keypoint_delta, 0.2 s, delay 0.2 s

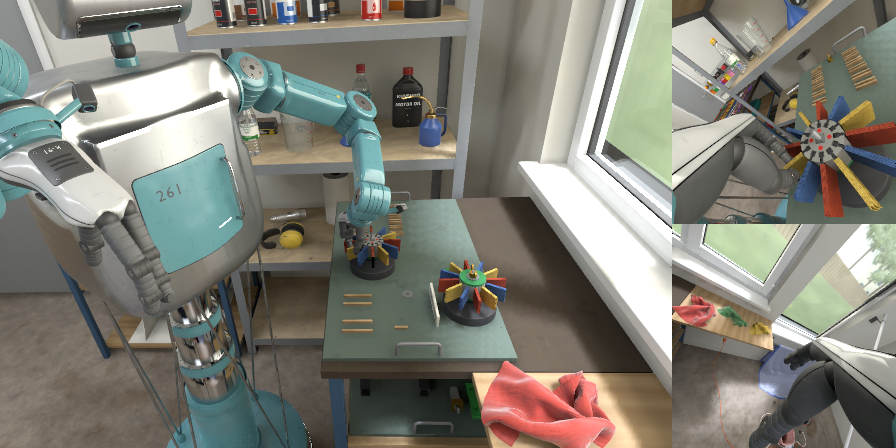R -224 253 340, 0 100 0, 81 0 -58, 96, tips 15 -12 123, 21 106 124, 4 106 125. L 7 641 933, -2 100 2, 52 3 -86, 4, tips 15 -32 124, 16 -59 125, 6 -45 63. Base. Camera 1541, -3 52 85, 100 6 0

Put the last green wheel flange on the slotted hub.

R500500500 L500496500502500496498500504t500500500i500498500m500501507 B500500500
